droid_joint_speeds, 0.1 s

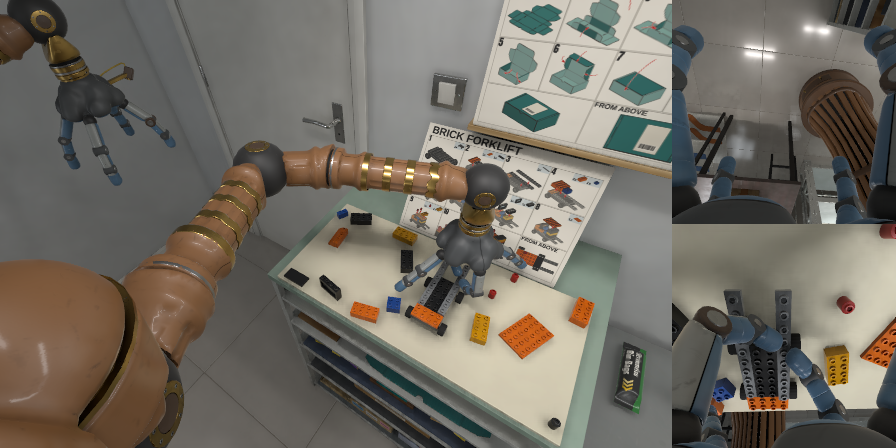R joints 19 83 94 102 98 87 -114, 305 -804 59, -1 -1 -100, -99 14 1, 12, tips 0 -16 163, 145 0 158, 0 16 163, -146 0 157. L joints 3 104 -85 64 -80 101 -28, 745 -120 335, 0 0 -100, 0 -100 0, 195, tips 0 110 179, 110 0 179, 0 -110 179, -110 0 179. Torso joints 307. Base. Camera -73 -448 748, 69 -14 -71, -29 -95 -9

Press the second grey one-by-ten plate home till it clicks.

[-0.03, 0.09, -0.02, 0.15, -0.06, 0.04, 0.48, 0.86, 0.000, -0.025, 0.000, 0.000, 0.000, 0.000, 0.000, 0.022, 0.003, 0.000, 0.000, 0.000, 0.00, 0.00, 0.00, 0.00, 0.00, 0.00, 0.00, 0.00, 0.000, 0.000, 0.000, 0.000, 0.000, 0.000, 0.000, 0.000, 0.000, 0.000, 0.000, 0.000, 0.000, 0.000, 0.000, 0.00]
